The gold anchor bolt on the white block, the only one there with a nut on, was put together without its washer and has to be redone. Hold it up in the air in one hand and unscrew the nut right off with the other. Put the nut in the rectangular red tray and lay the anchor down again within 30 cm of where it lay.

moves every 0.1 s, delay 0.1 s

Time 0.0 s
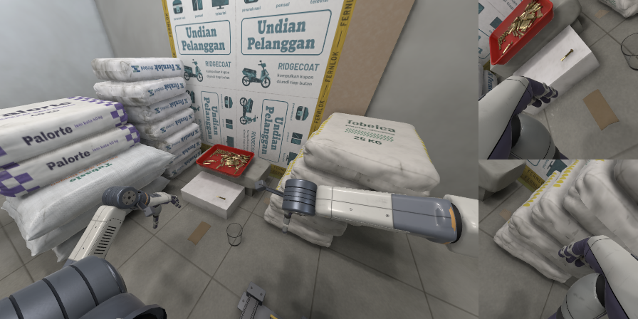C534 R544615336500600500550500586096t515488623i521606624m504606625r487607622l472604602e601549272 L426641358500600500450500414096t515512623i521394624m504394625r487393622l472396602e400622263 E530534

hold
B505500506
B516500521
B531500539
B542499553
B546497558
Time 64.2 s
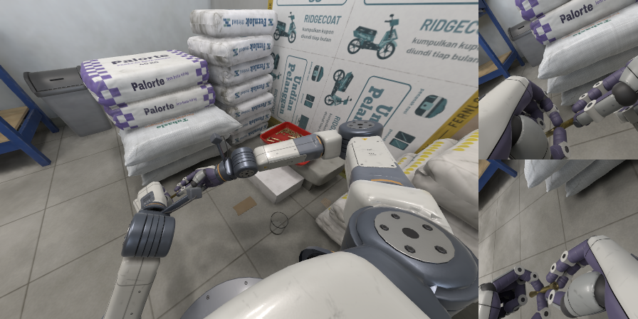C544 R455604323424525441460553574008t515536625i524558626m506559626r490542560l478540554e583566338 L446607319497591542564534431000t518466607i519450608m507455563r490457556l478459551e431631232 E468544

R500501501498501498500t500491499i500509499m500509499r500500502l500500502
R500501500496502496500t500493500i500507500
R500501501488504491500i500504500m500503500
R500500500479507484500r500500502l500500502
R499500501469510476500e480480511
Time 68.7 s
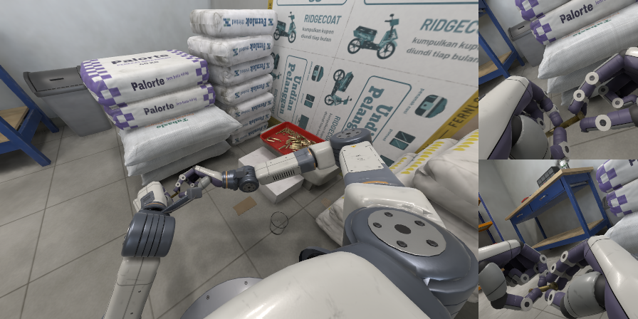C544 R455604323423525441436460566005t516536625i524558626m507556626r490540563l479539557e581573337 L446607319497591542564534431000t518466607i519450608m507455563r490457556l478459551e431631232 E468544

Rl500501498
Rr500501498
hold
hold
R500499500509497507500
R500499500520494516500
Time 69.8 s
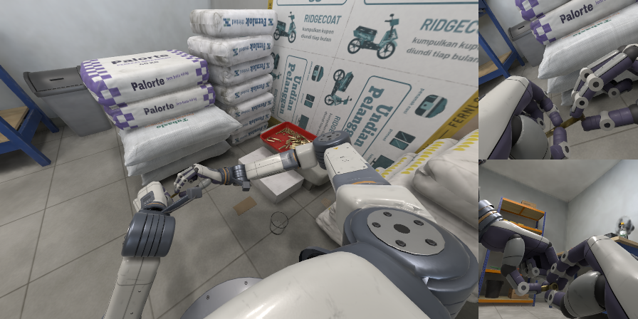C544 R455604324423526442466406504006t516536625i524557625m506555626r490541561l479540555e568577341 L446607319497591542564534431000t518466607i519450608m507455563r490457556l478459551e431631232 E468544

R499499500544485535500r500501498
R500499500544485534500t500507498l500501499
R500499500545485534500
R500499500545485534500e472485507
R500499499545485534500
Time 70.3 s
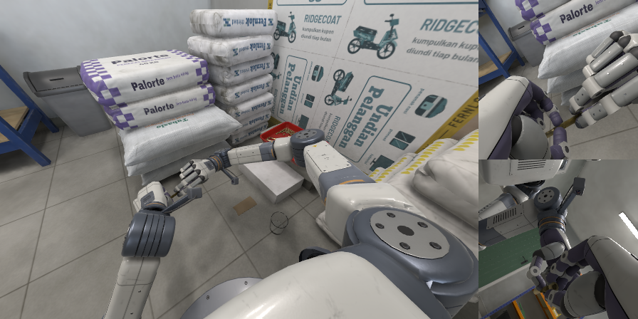C544 R455604324423525442527430434005t516536625i524557625m506555626r490542559l479541554e552576344 L446607319497591542564534431000t518466607i519450608m507455563r490457556l478459551e431631232 E468544

R500499499545484534500
R500499500545485534500
R500499500545485535500
R501500500545485535500e511477503
R500500500545485534500
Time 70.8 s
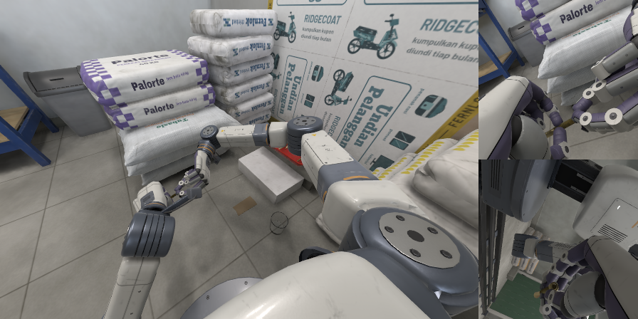C544 R455604323423524441563520425005t516536625i524557625m506555626r490542559l479541554e550566346 L446607319497591542564534431000t518466607i519450608m507455563r490457556l478459551e431631232 E468544

R500500500545485534500
R501500500545485534500e526483499 Lt502488495
R501500500545485535500
R501500500545486535500
R501501500545486535500
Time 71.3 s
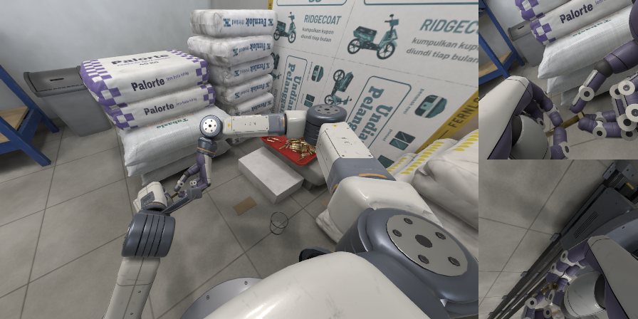C544 R455604323423524441540591486005t516536625i524557625m506555626r490542559l479541554e563559346 L446608319498591542564534431000t518466607i519450608m507455563r490457556l478459551e431631232 E468544

R501500500545486534500e535498491
R500501500545486534500
R500501501545486534500
R501502501543486533500
R501501500537488529500
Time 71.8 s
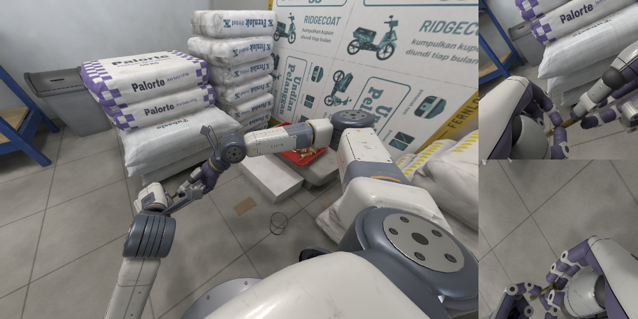C544 R455605323424525441479578560005t516536625i524557625m506556626r490542559l479541554e579562340 L446608319497591542564534431000t518466607i519450608m507455563r490457556l478459551e431632231 E468544

R501501500528491522500t500505499e516515491
R500500500516496512500t500501500i500499500m500499500
Rt500499500i500501500m500501500
R500500501t500497500i500503500m500503500
R500501501498501499500t500495500i500505500m500505500
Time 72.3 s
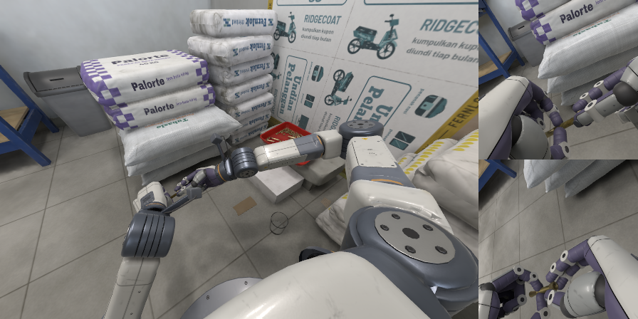C544 R455604323423526441460553575008t516535625i524559626m506557626r490542559l479541554e583566338 L446607319498591542564534431000t518466607i519450608m507455563r490457556l478459551e431631232 E468544

R500501501497501498500t500491499i500510499m500511499r500499503l500500502
R499500501495501497500t500494500i499507500r500498503l500500503
R499500501489504491500i499504500m500505500r500498504l500498505
R500500501480507484500t499499500r500499503e488483508
R500500500469510476500i500499500m500499500
